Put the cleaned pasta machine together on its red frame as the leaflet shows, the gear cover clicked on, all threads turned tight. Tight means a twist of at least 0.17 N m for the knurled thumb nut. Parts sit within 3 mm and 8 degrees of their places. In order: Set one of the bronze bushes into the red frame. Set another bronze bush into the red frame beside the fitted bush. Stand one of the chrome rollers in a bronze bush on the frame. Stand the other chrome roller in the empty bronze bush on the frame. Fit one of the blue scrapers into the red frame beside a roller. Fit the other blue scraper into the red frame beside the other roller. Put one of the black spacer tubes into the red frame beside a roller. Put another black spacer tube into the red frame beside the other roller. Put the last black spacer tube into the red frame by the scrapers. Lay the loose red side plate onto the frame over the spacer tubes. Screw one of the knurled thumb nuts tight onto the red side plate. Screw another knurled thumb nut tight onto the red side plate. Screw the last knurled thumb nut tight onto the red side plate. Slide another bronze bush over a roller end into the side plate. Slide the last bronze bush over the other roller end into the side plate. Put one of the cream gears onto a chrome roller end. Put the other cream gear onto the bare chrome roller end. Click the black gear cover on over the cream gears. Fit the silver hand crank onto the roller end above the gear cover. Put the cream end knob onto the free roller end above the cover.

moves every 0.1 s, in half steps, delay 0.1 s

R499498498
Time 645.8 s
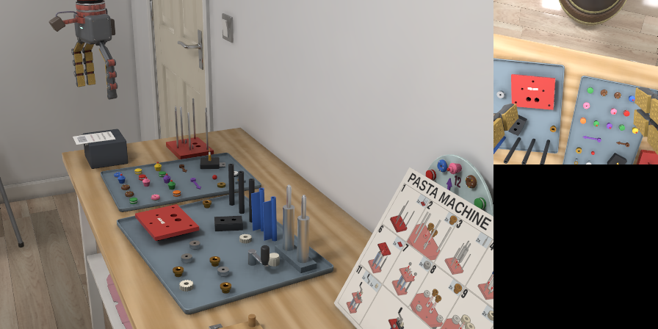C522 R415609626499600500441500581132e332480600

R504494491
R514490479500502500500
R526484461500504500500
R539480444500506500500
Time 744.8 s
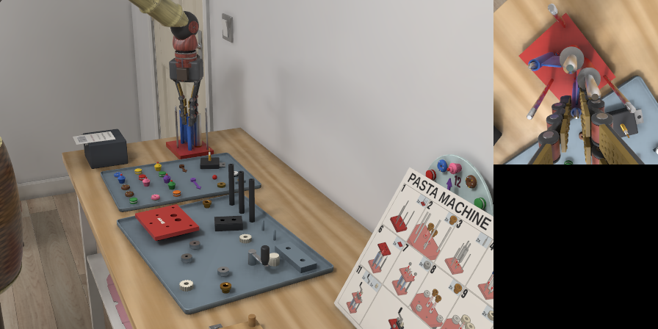C522 R455661736499600499598500479010e391537672

hold
hold
hold
hold
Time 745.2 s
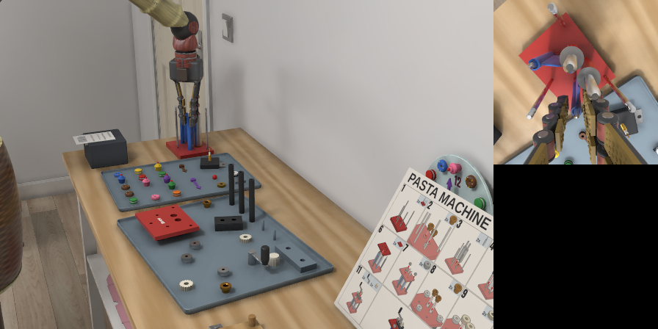C522 R455661736499600499598500479026e391537672

R499492498
R499480498502500500500
R499462498
R499442496
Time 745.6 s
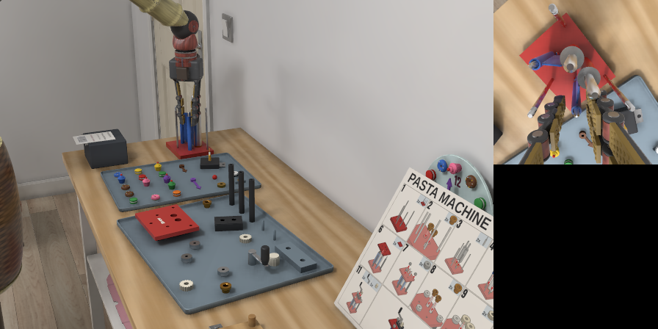C522 R455659736499600499598501479026e391535671

R500432492
R503432486
R508444475
R515456456
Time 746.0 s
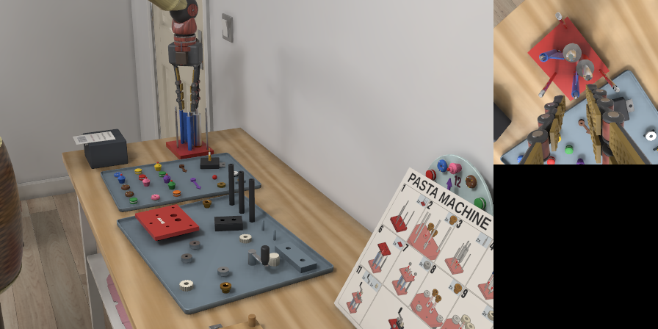C522 R456646735499600500598500479026e389527667

R520466435
R527472416
R532478403
R534484397
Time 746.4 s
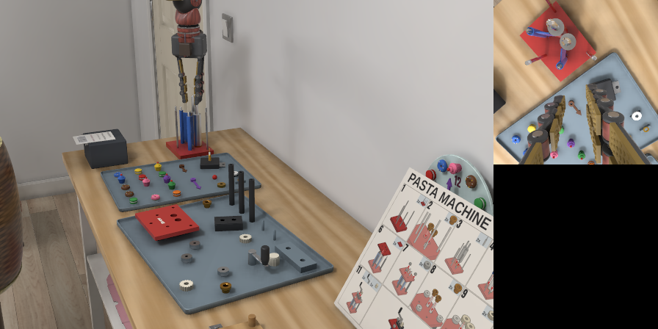C522 R461639720499600500598501479026e390520657

R534490397
R535494400
R533498399498498500500
R533500399
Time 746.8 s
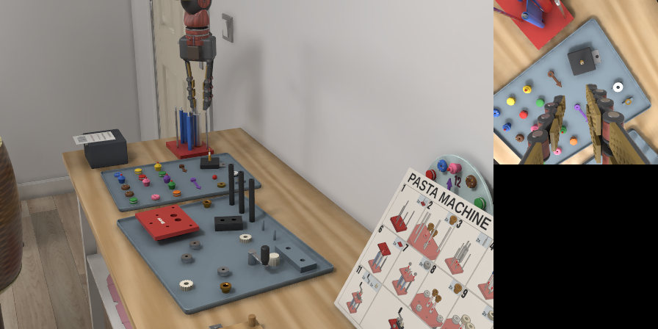C522 R468638699499600500598501479026e393515646

R534500397
R534502397
R534506397500500498500
R533510399
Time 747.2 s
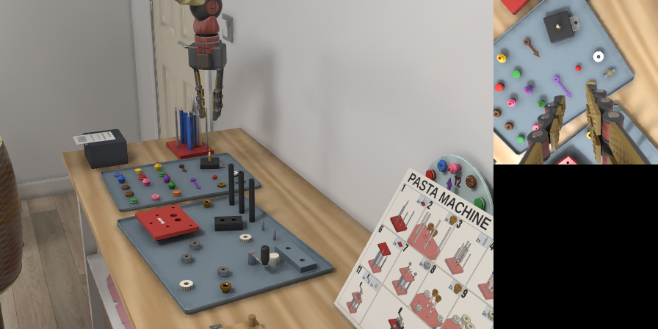C522 R476639677499600500598501480026e396513636

R533510401
R535510402
R532514407498498500500
R527516418
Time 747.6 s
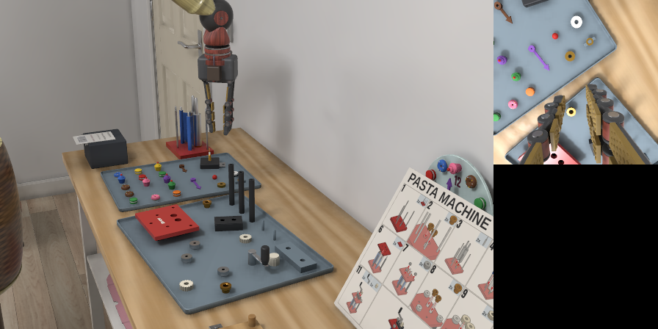C522 R484642656499600501598501480026e401514626

R520518435
R513522456
R506526475
R500524490
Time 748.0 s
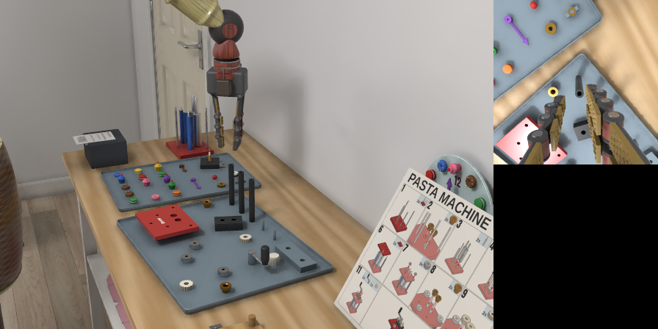C522 R488647644499600500598501481026e404518622

R499520498
hold
hold
R496494501
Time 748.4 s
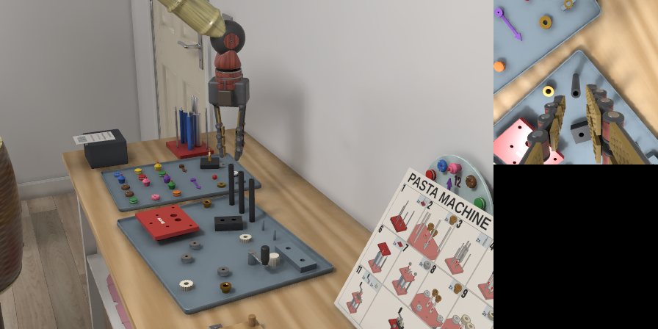C522 R489651643499600500598501481026e406519622

hold
hold
hold
R495496503
R495496505
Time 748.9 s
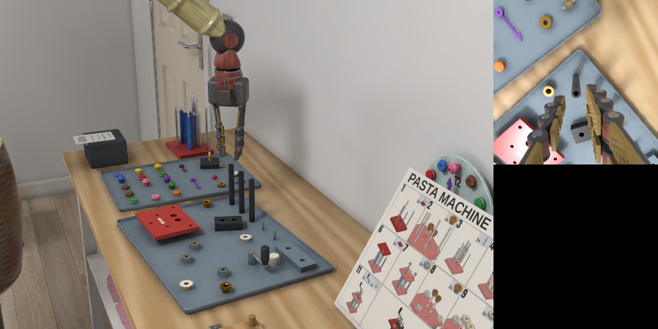C522 R488651643500600500598500481026e405519622

hold
hold
hold
R498506500
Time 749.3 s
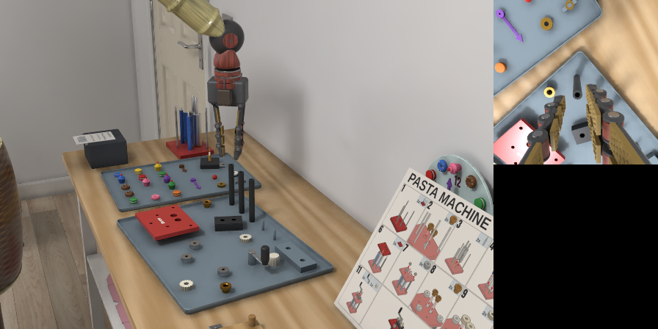C522 R488651643500600500598500481026e405519622

R498516500
R498528500
R500532502
R500532502
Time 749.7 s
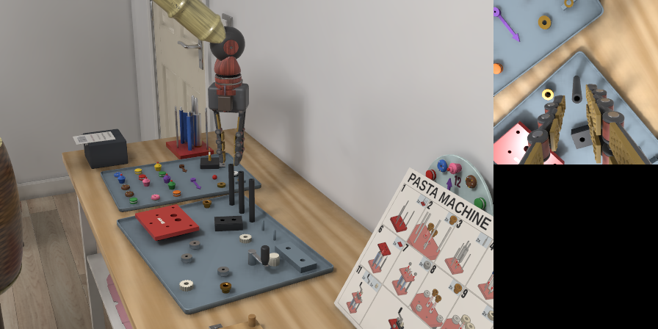C522 R488656643499600500598501481026e407521623

R498528501
R498520500500500498500
R496514499
R496506499
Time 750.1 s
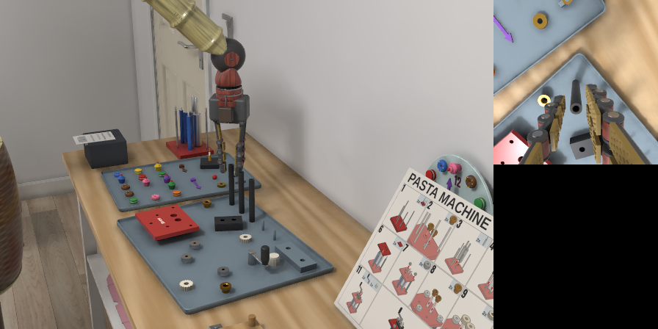C522 R489663643500600500598500481026e409526623

hold
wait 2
R498496501500500500483
hold
hold
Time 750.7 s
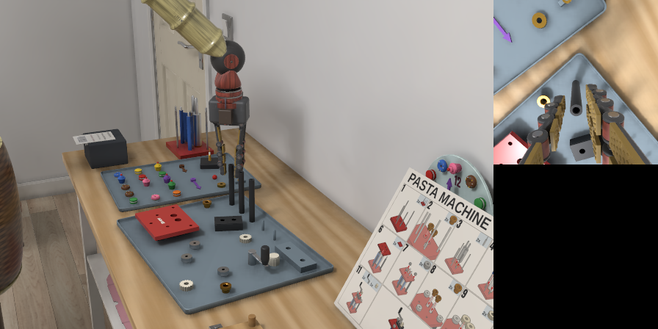C522 R489663643500600500598500481026e409526623

hold
hold
hold
R496496499
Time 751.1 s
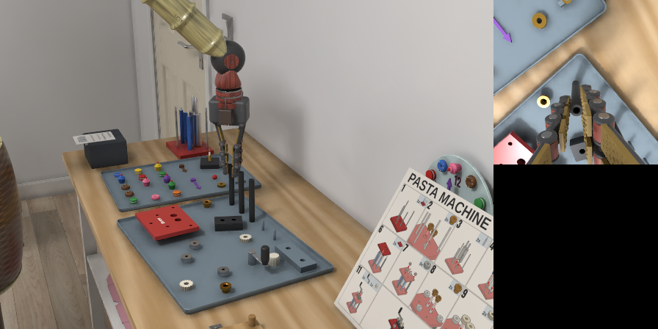C522 R489663643500600500598500481012e409526623

hold
R496488499500500500497
R498472501500500500497
R497452503500500500497
R495432505500500500497
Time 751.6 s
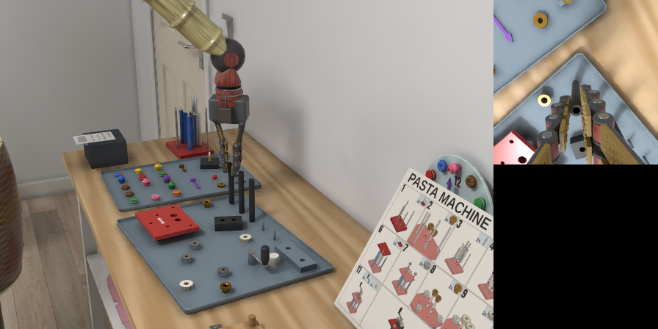C522 R488660643500600500598500481012e408523623

R492418515500498500500
R487412534500496500500
R482418555500494500500
R477424575500492500500
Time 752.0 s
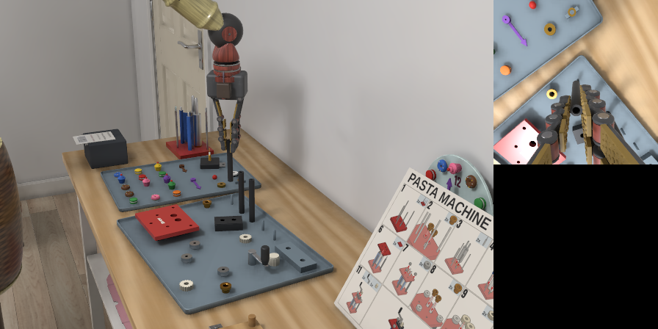C522 R487643648500600500598500483012e401514625

R474432586500490500500
R473440592500490502500
R472448596500490502500
R471454598500490500500
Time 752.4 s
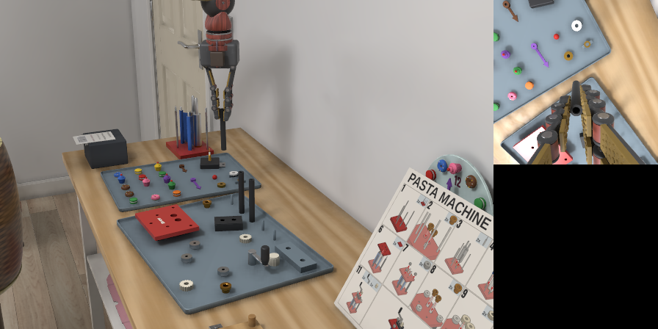C522 R483631664500600500599500489012e396510630

R471460600502488500500
R469464599502488500500
R470466602502488500500
R470470602500488500500
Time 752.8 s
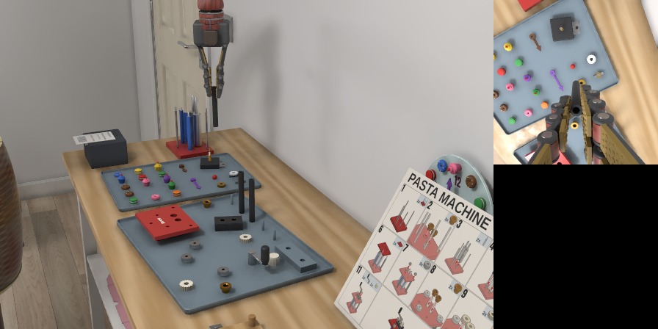C522 R476622689500600500600500498012e391510642

R470472604500488500500
R468476603502488500500
R470478602502488500500
R470480602502490500500
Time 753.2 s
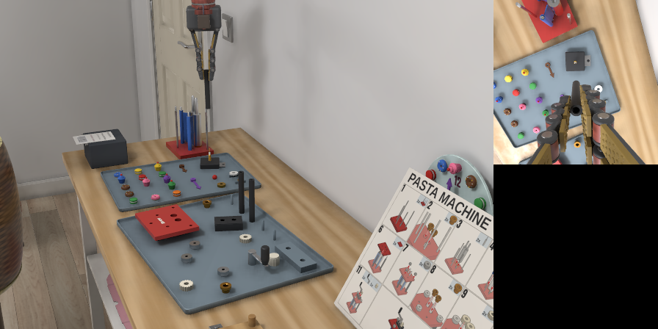C522 R470617712500600499600500507012e389514653

R470482602502490500500
R470484602502488500500
R470486602502488500500
R468490601502488500500
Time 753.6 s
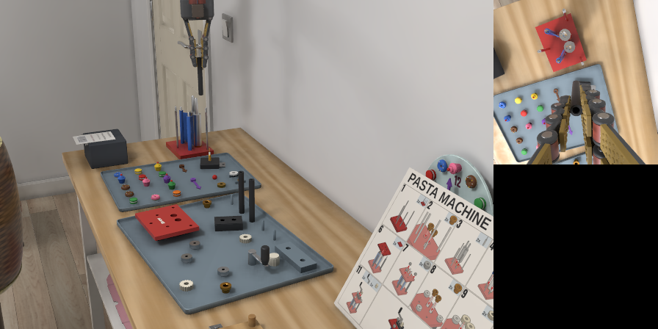C522 R464614735500600499599500516012e389522665

R472494596502488500500
R474498586502490500500
R478502571502492499500
R483508551502494499500
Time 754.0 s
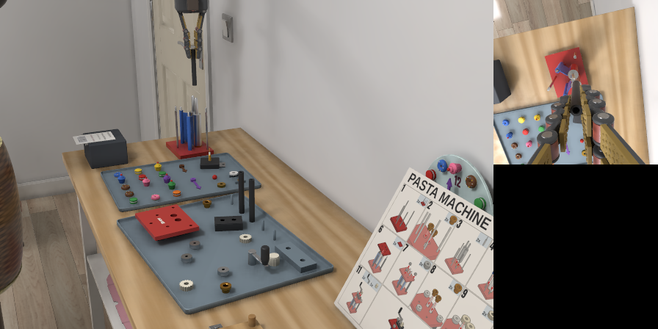C522 R458614756499600499597501523012e389535677

R488518530502496500500
R494536509
R499544498
R500536494
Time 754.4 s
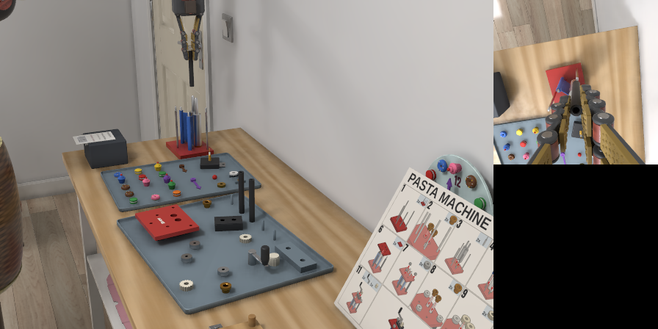C522 R457620762499600499597501526012e389541681

R497520495
hold
hold
hold
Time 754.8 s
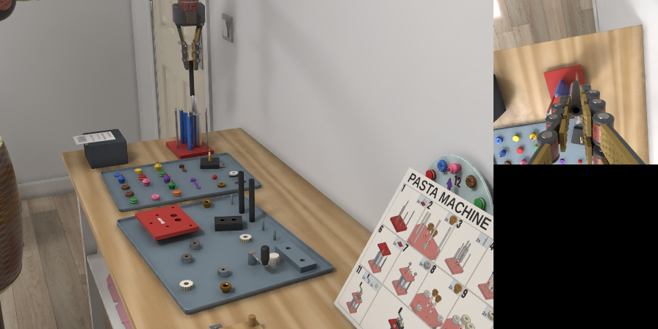C522 R457624762499600500597501526012e389542681

hold
R502502492
R504508491
hold
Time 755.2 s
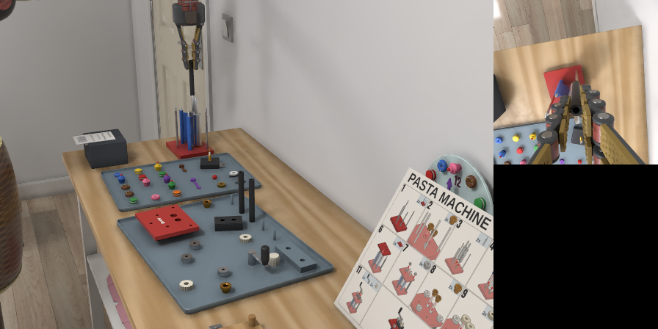C522 R457625762499600500597501526012e390542681

hold
hold
hold
hold
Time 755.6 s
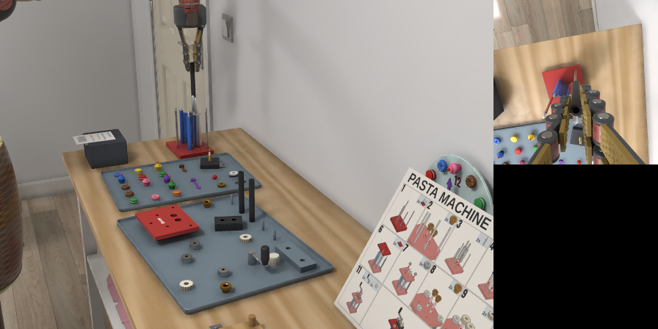C522 R457626761499600500597501526012e390542681

R497502495
R495506495
R495508495
R497506495
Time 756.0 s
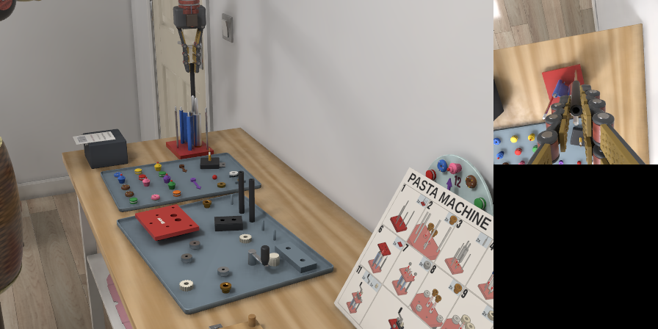C522 R457627761499600500597501526012e389542681

R498508493
R498508493
hold
hold
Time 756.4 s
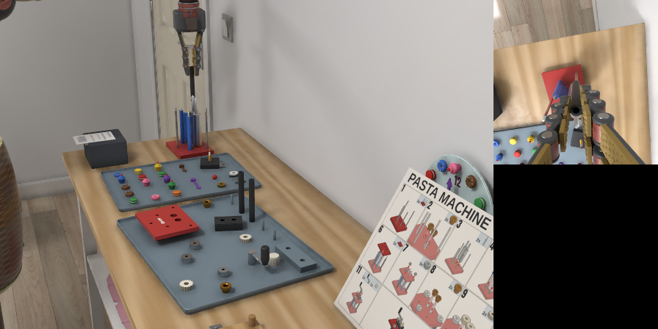C522 R457629761499600500597501526012e390543681

hold
R499508496
R499522496
R497534495
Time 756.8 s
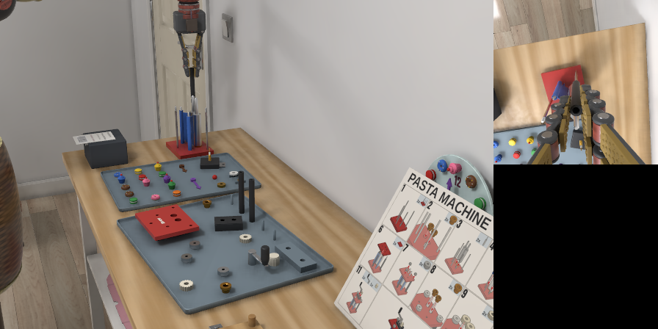C522 R457632761499600500597501526012e390544681

R497540495
R497548495
R499552496
R499556496
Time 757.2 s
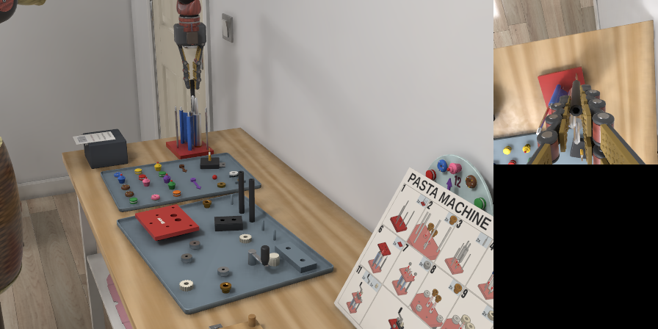C522 R457641761499600500597501526012e390547682

R499556496
R497550495
R497544495
R497536497
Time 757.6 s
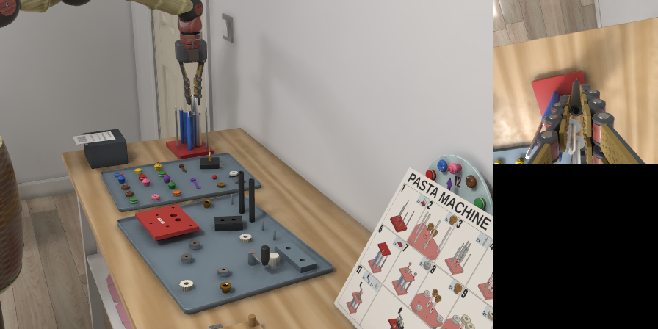C522 R457655761499600500597501526012e392554683

R497530495
R499522496
R499514496
hold
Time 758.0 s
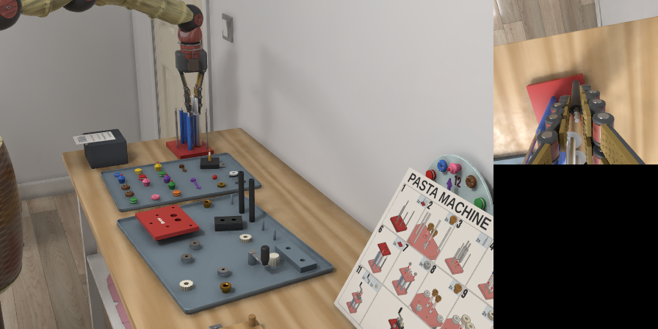C522 R457660761499600500597501526012e392557684

hold
R497498495500500500514
hold
hold
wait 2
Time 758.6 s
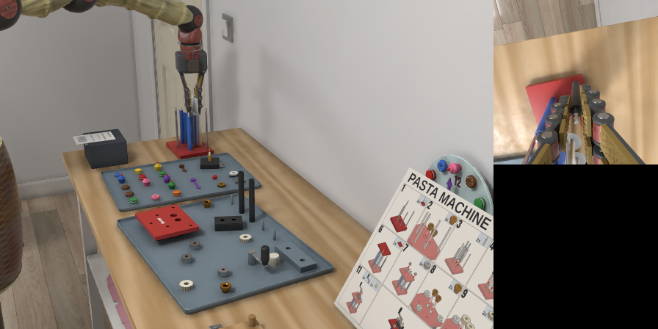C522 R457661761500600500597500526013e392557684

hold
hold
hold
R497494495
